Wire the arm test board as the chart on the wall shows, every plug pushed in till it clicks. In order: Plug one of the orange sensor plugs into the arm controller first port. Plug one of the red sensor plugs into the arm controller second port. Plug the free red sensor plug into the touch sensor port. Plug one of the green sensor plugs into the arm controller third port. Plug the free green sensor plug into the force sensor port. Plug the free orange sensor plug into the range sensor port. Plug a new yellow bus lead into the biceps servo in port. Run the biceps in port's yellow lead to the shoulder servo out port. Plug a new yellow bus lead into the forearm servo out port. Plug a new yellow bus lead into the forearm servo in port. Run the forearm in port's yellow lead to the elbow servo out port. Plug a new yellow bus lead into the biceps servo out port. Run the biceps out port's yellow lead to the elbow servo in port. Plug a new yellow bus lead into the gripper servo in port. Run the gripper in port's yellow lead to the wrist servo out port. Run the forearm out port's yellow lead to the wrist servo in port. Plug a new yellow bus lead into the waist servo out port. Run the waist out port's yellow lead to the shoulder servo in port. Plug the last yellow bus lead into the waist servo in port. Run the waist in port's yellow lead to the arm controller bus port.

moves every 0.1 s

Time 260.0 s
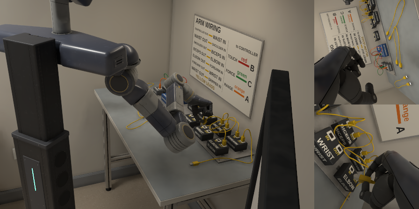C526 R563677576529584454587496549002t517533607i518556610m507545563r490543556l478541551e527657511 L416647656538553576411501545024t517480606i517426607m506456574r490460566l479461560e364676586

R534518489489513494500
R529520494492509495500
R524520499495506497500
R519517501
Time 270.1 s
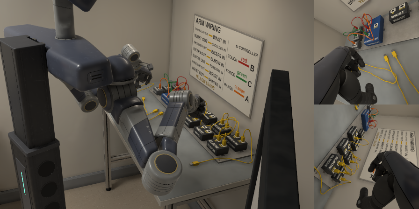C526 R551649538573562528464500593024t516520606i516573608m507543574r490540566l478539559e509633427 L487664643491599506448500414025t517481606i517426607m506456574r490460566l479461560e423666602

R491495516503479495500 L512518509494466484500e506503491
R493496512503482495500 L512519509497466484500
R495497509503485496500 L512520508498466483500
R496498506503487497500 L513521506500467483500
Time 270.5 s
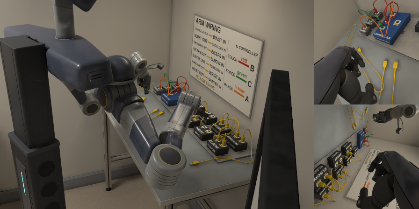C526 R548647545567556550440500580024t516520606i516573608m507543574r490540566l478539559e511628426 L494673646514599500498500400025t517481606i517426607m506456574r490460566l479461560e426668597

R497498503502489498500 L513522506503466483500
R498499501501494498500 L513524506505466484500
L514526506507467485500
L513527505508469486500
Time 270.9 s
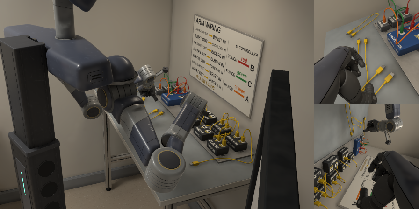C526 R547647546563553557433500574024t516520606i516573608m507543574r490540566l478539559e511631427 L502684650533593518547501412025t517481606i517426607m506456574r490460566l479461560e430669591

L512526504508472488500
L511527504507478491500
L510528503506485494500
L506527502503492497500
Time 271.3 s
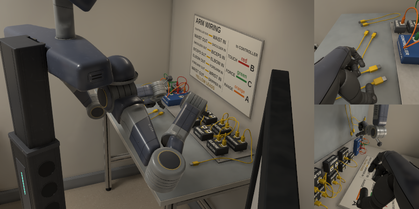C526 R547647546563553557433500574024t516520606i516573608m507543574r490540566l478539559e511631427 L507696652536585540574501433025t517481606i517426607m506456574r490460566l479461560e436667589

L502523502
L500513501
L499504500
hold
